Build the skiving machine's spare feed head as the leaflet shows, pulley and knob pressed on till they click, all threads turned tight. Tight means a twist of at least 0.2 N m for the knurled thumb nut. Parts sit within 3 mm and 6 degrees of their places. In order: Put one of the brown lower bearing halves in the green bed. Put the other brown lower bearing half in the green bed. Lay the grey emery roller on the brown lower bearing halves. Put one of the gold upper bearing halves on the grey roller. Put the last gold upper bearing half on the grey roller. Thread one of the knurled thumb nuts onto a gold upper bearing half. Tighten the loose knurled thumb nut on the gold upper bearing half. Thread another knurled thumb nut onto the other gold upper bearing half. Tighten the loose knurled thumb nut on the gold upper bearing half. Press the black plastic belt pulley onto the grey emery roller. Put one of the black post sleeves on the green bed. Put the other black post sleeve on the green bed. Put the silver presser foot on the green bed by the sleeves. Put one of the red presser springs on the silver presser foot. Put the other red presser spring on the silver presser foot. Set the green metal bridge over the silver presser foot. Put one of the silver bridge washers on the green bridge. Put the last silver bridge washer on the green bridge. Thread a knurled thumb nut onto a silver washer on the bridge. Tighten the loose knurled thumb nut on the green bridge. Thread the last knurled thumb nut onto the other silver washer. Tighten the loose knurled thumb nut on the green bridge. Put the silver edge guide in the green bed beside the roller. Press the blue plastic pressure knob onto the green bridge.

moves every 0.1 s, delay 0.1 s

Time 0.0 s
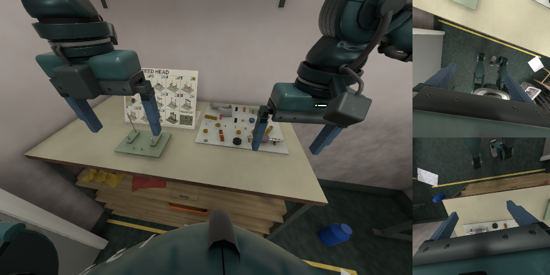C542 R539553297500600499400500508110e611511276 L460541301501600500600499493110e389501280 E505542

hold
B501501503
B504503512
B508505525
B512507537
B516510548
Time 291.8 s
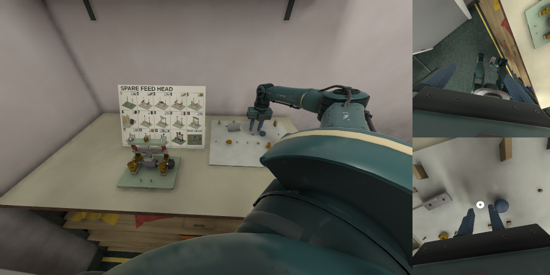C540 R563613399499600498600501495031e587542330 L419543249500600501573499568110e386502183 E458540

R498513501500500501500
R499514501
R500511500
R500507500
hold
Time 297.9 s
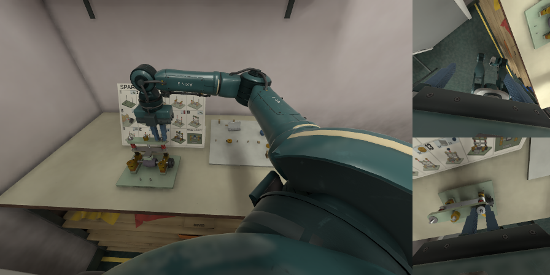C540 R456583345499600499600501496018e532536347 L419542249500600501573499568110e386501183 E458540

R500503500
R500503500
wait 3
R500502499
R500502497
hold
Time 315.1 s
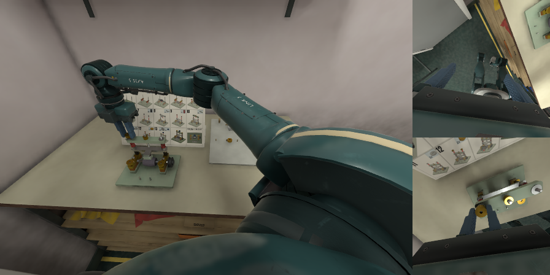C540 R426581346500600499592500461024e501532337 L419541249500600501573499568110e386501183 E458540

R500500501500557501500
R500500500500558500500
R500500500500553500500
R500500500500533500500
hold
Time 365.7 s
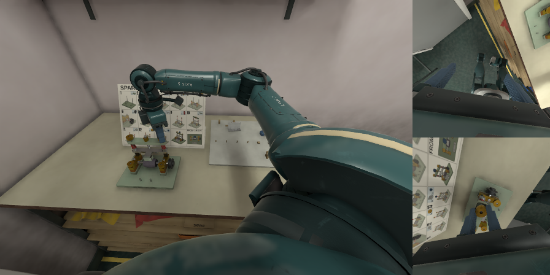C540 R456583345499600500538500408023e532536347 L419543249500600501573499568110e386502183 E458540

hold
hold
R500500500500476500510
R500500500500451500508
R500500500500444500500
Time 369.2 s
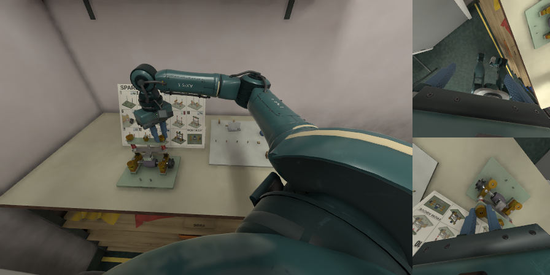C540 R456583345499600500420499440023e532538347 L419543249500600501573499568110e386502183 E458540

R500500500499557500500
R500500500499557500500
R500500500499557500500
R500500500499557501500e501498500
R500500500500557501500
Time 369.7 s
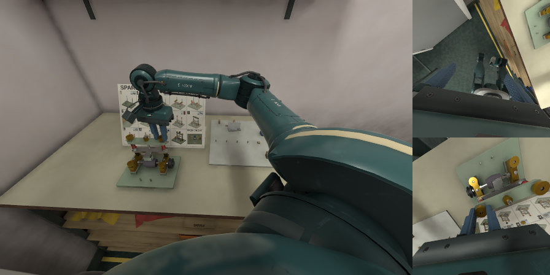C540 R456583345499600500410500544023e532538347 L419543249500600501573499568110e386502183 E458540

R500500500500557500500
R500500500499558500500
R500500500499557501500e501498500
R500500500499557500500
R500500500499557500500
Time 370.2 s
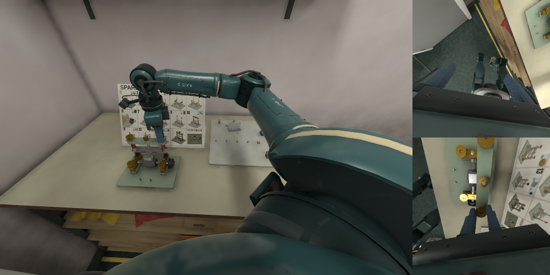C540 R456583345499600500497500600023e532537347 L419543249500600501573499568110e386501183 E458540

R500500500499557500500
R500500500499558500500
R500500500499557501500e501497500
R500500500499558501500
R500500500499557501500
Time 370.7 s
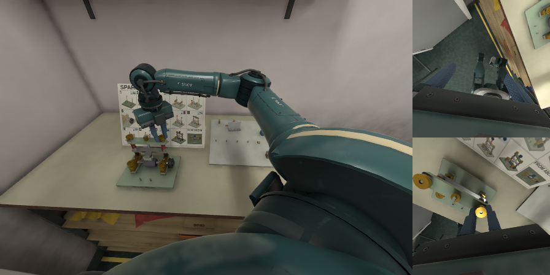C540 R456583345499600500588501548023e532536347 L419542249500600501573499568110e386501183 E458540

R500500500499556500500
R500500500499557501500
R500500500499557501500e501498500
R500500500499558500500
R500500500499558500500
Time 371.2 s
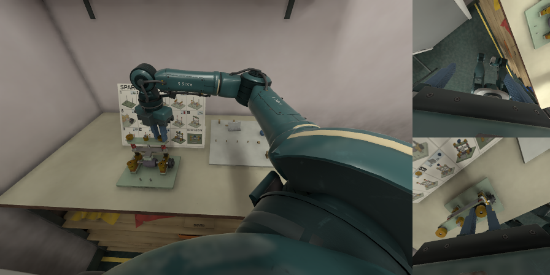C540 R456583345499600500583500445023e532535347 L419542249500600501573499568110e386501183 E458540

R500500500499553500500
R500500500500532500500
R500500500500512500500
hold
hold
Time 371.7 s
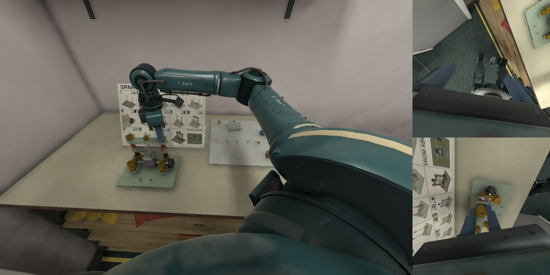C540 R456583345499600500534500406023e532536347 L419542249500600501573499568110e386501183 E458540

R500500500500477500510
R500500500500454500508
R500500500500447500500e502499500
R500500500501447500500
R500499500501446500500
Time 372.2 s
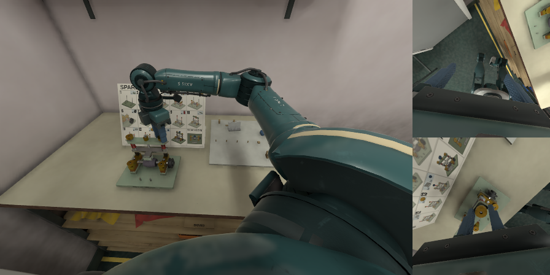C540 R456583345499600499584500446031e532536347 L419542249500600501573499568110e386501183 E458540

R500500500500446500500
R500500500500446500500
R500500500501446500500
R500500500501447500500
R500500500500447500500
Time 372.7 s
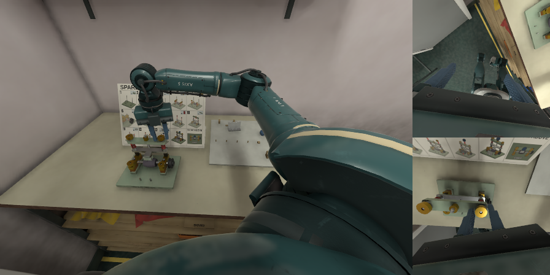C540 R456583345499600500590501544031e532537347 L419542249500600501573499568110e386501183 E458540

R500500500500446500500
R500500500501447500500e501499500
R500500500501446500500
R500500500500447500500
R500501500500447500500
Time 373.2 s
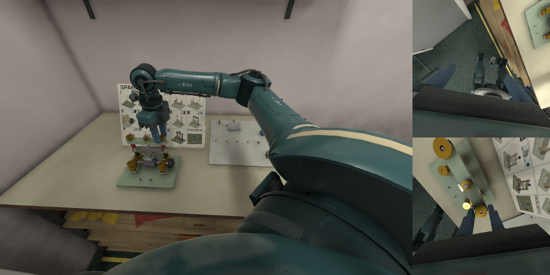C540 R456583345499600500509500600031e532537347 L419543249500600501573499568110e386501183 E458540

R500500500500447500500
R500500500501447500500
R500500500501451500500
R500500500500470500500
R500500500500493500469
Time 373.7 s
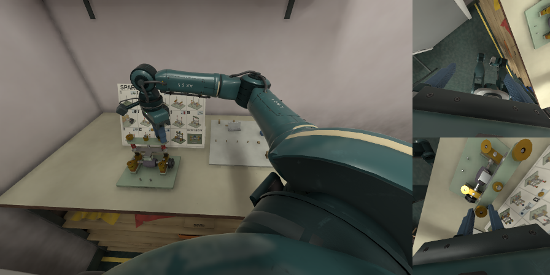C540 R456583345499600500424499565031e532538347 L419543249500600501573499568110e386501183 E458540

R500500500500520500500e501497500
R500500500500542500500
R500500500499550500500
R500500500499552500500
R500500500499551500500
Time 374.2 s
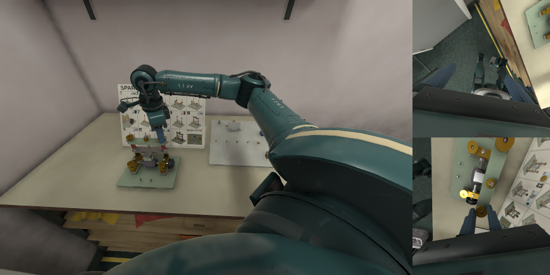C540 R456584345499600499473500596025e532538347 L419543249500600501573499568110e386502183 E458540

R500500500499551500500e500496499
R500500500499551500500 Le501502500
R500500500499552500500
R500500500499552500500
R500500500499551500500
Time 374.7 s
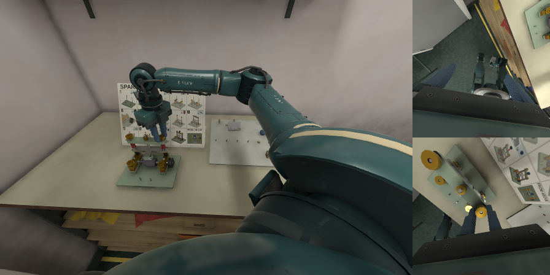C540 R456583345499600500566501576024e532535347 L419542249500600501573499568110e386501183 E458540

R500500500499551501500
R500500500499552501500
R500499500499553501500
R500499500500552500500
R500500500500552500500
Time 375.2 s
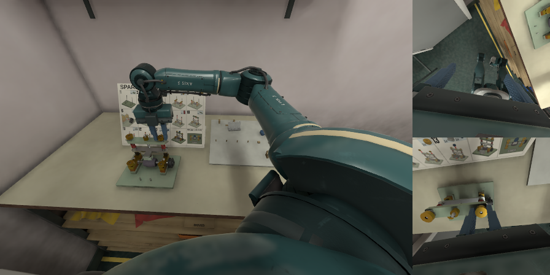C540 R456583345499600499599501488025e532535347 L419542249500600501573499568110e386501183 E458540

R500500500500549500500
R500500500499531500500
hold
hold
hold
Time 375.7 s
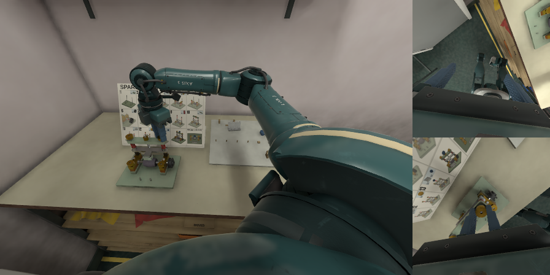C540 R456583345499600499578500437023e532535347 L419542249500600501573499568110e386501183 E458540

R500500500500501500510
hold
hold
hold
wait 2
R500491500
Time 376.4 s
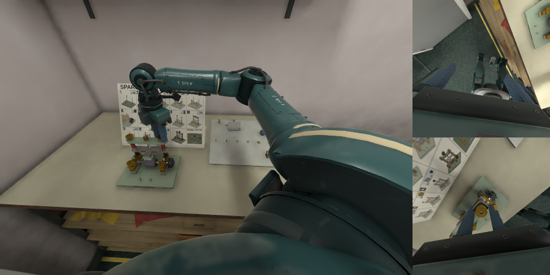C540 R456583345499600499577500436033e532535347 L419542249500600501573499568110e386501183 E458540

R502481501
R511474504501499500500
R523475509502497499540
R538491514503493498540
R549511518504490497540
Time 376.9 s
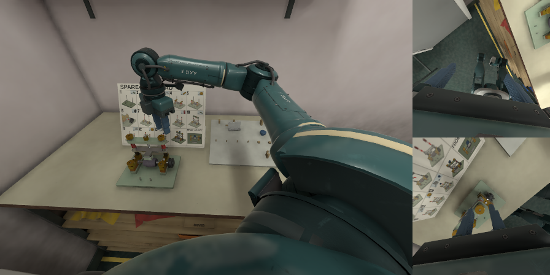C540 R464572348500600502580501439043e540531347 L419542249500600501573499568110e386501183 E458540

R554521520505489496536
R554523521506487496500
R552523525508486496500
R550522529508485496500
R546520534508484496500
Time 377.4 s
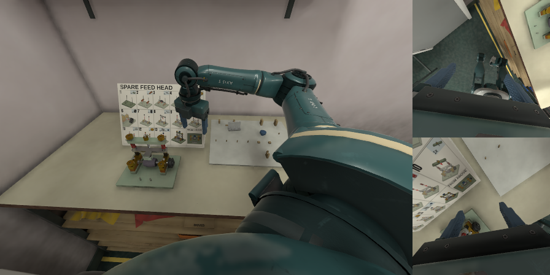C540 R492584361505599514592502460083e567537341 L419542249500600501573499568110e386501183 E458540

R544518539509484496500
R542517542509484497500
R540516544509485498500
R539516545509486499500
R538516545508486500500
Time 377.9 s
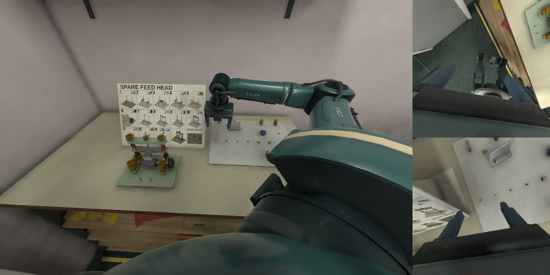C540 R516594383502595531599501489083e584540332 L419542249500600501573499568110e386501183 E458540

R538515545507488500500
R535514542507490500500
R530512536505492500500
R523509528503495500500
R514506519
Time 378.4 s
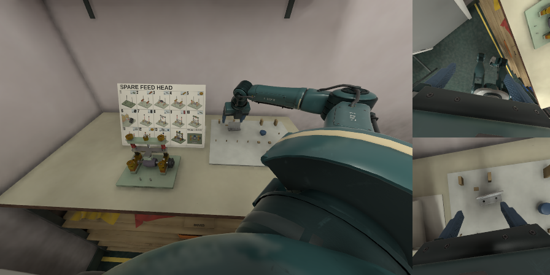C540 R534601405495591541600501509083e588541328 L419542249500600501573499568110e386501182 E458540

R508504511
R504502505
hold
hold
hold
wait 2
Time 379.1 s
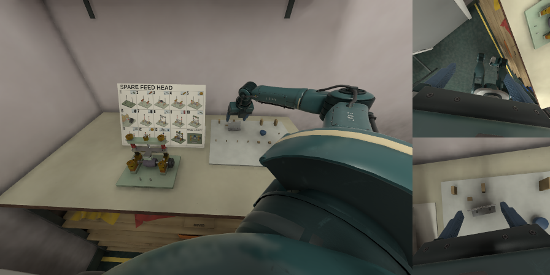C540 R538603410495590542599501510083e588541329 L419542249500600501573499568110e386501183 E458540

hold
R499504504
R498508507499499501500
R499513505
R500516502
R500513500499500500500
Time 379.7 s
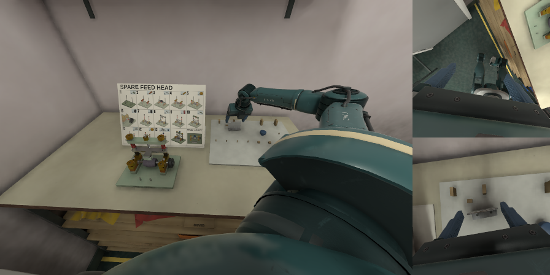C540 R537608412493591541599502511083e586542330 L419542249500600501573499568110e386501183 E458540

R500508500
R500504500
hold
hold
R500500500500500500460
R500500500500500500460
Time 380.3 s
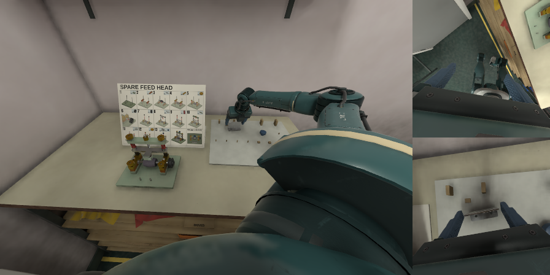C540 R537611412493591540599502511083e585543331 L419542249500600501573499568110e386501183 E458540

R500500500500500500460
R500500500500500500460
R499500500500500500490
R499500500500500500490
R500500500500500501490
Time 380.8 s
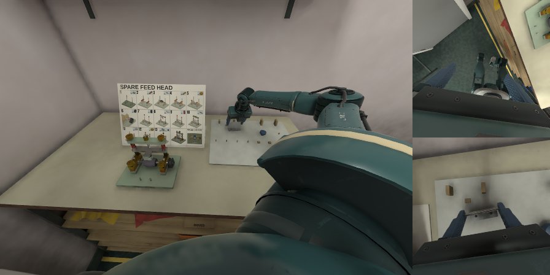C540 R537611412494591540599502511071e585543331 L419542249500600501573499568110e386501183 E458540

R500500500
hold
hold
hold
R499492498
R497484495
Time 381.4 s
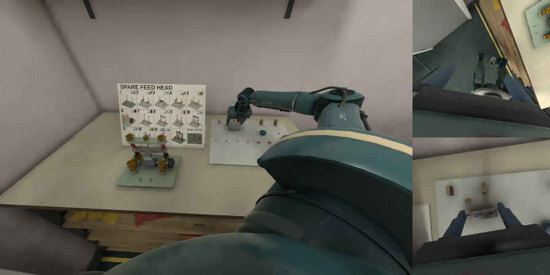C540 R537609411493591540599503511071e586543330 L419542249500600501573499568110e386501182 E458540

R490482485
R482484472
R474488461500501500500
R470492454500502500500
R468494450500502500500
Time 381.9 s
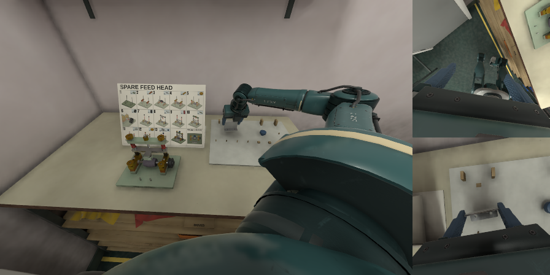C540 R526602394494591541600503509071e590541327 L419542249500600501573499568110e386501183 E458540

R468493450500502500500
R468493450499502500500
R467494450499502500500
R467494449500502500500
R467494449500502500500
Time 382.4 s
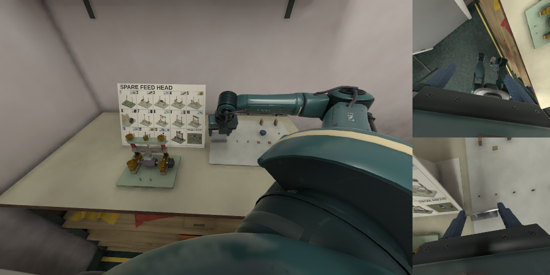C540 R509598366496591542600502505071e586542330 L419542249500600501573500568110e386501183 E458540

R467493449499502500500e469501521
R467493450499503499500
R464493451
R462493453499502500500
R457492460499502500500
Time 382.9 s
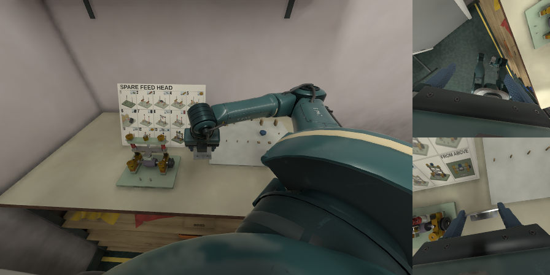C540 R490594339498591541600501501071e562544343 L419542249500600501573500568110e386501183 E458540

R452491466500502500500e428495515
R447489474500502500500e428477508 Le501499500
R444488481500502500500e434468501
R443488485e438474493
R443490487500501501500e443485488
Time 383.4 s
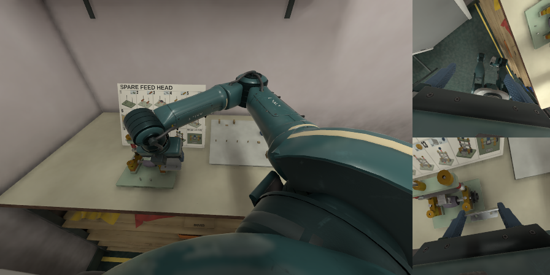C540 R461589325501591541600500497071e523535345 L419542249500600501573500568110e386501182 E458540

R447499489500501501500e449497485
R452509490e456504484
R468520493500500501500
R484527497
R495523500
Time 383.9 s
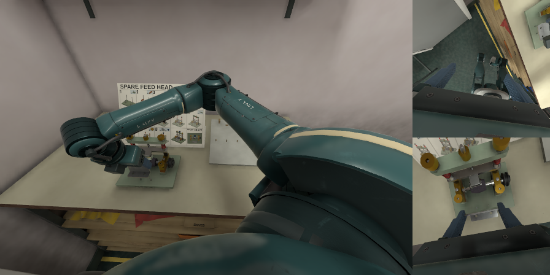C540 R440595321501591541600501495071e503536339 L419542249500600501573499568110e387501182 E458540

R500515500
R501507500
hold
hold
hold
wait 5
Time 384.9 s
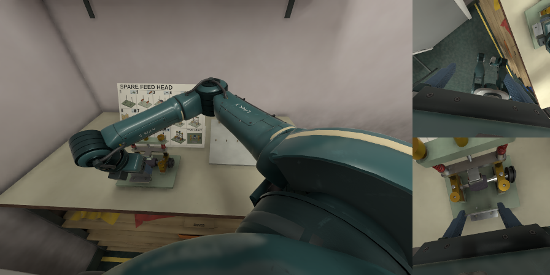C540 R440599321500591541600501496071e503539339 L419542249500600501573499568110e386501182 E458540

R500502503
R501505507
R501506510499500500500
R501506511
R501505508
R501504505
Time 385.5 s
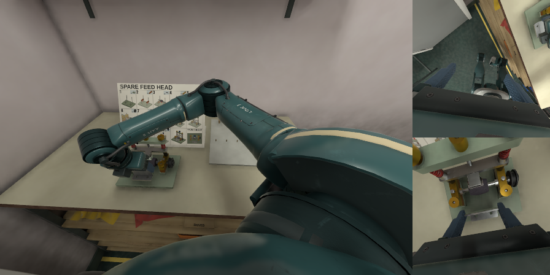C540 R441602325500592540600501496071e506540340 L419542249500600501573499568110e386501182 E458540

R500505502
R500506500
R500507499
R500508500
R500508500
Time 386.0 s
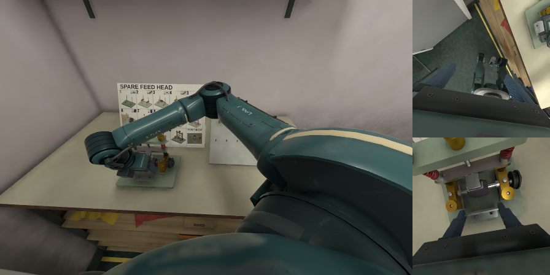C540 R441605326500592540600501496071e506542340 L419542249500600501573499568110e386501182 E458540

R500507500
hold
hold
hold
R500501500500500500510
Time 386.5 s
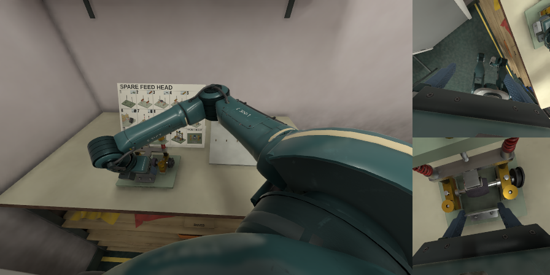C540 R441608326501592540600501496071e505543340 L419542249500600501573499568110e386501182 E458540

R500501500500500500509
hold
hold
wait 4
R500492496
R500483491
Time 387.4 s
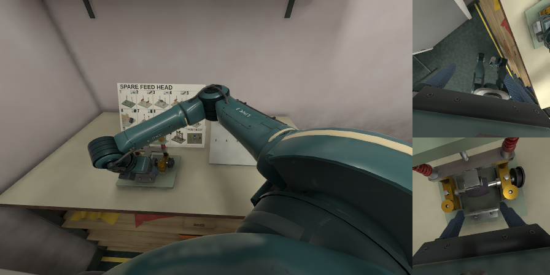C540 R441608326501592540600501496080e505543340 L419542249500600501573499568110e386501182 E458540

R501472486
R506465484499500500500
R522466493
R539473506498502500464
R549487518e552491517
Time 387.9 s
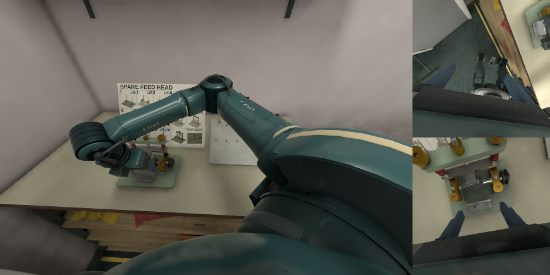C540 R448591321500592539600501496080e513535343 L419542249500600501573499568110e387501183 E458540

R552501527497502500500e560498514
R553508532497503500500e564504509
R552509532497503500500e566505503
R552509531497503500500
R553509531497503499500
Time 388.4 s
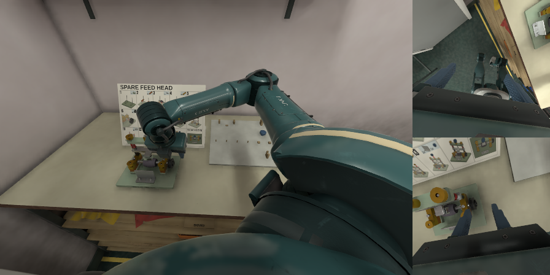C540 R476592336501594534600502491044e548536346 L419542249500600501573499568110e386501182 E458540

R553508532496503499500
R553508532496503500500
R553508531497504500500
R552509531497504500500
R552509531496503500500
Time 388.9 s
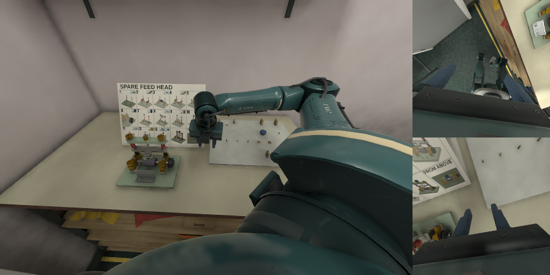C540 R505597354503596528599502484044e581540334 L419542249500600501573499568110e386501182 E458540

R552508531496503500500
R552508531497504501500
R552508531497503501500
R553508531497503500500
R553508531497503500500
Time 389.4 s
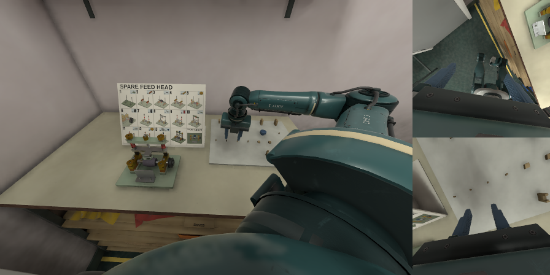C540 R533602372503598520598502478044e597540320 L419542249500600501573499568110e386501182 E458540

R552509531498503500500
R551509530498502500500
R550508529498502500500
R547507527499502501500
R538506523499501500500
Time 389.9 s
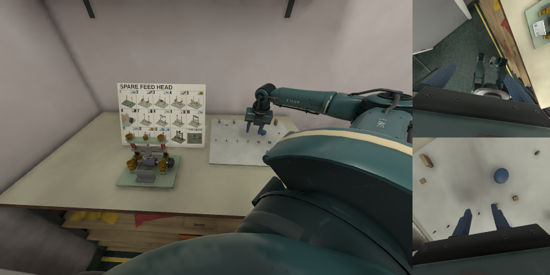C540 R562606389503599515596502473044e599539317 L419542249500600501573499568110e386501182 E458540

R528504517
R520503512
R515502509
R508501505
R502501502500501500500
